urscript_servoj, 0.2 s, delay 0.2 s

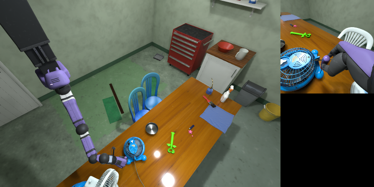R joints 12 42 43 -59 -44 37, 634 86 962, -17 44 -88, 95 32 -3, 1, tips 16 31 121, 16 63 122, 7 32 70, -8 28 64, -17 31 56. Torso joints 409. Base. Camera 967 -40 2238, -48 44 -76, 68 73 0
servoj([0.2134, 0.7301, 0.7497, -1.0346, -0.7595, 0.6418])
rq_move(251)
set_thumb([0.016, 0.031, 0.121])
set_index([0.016, 0.063, 0.122])
set_middle([0.007, 0.032, 0.070])
set_ring([-0.008, 0.028, 0.064])
set_little([-0.017, 0.031, 0.056])
set_torso([0.409])
set_base([0.000, 0.000, 0.0000])

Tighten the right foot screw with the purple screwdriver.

servoj([0.1327, 0.4663, 1.2123, -0.7177, -0.9339, 0.9350])
rq_move(255)
set_thumb([0.021, 0.068, 0.101])
set_index([0.024, 0.023, 0.103])
set_ring([-0.008, 0.029, 0.063])
set_little([-0.016, 0.031, 0.057])
